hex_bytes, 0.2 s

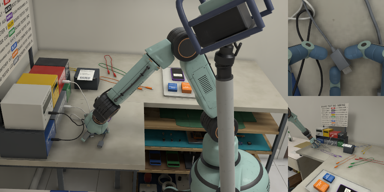R -176 826 1080, -32 83 46, 48 56 -67, 30, tips 0 -23 132, 21 10 132, -21 10 132. Base. Camera 1683, 3 51 86, 100 -6 0

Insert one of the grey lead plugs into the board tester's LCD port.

7FD801809800800800D4C80081B8007DE7E180081C7EC802800800800
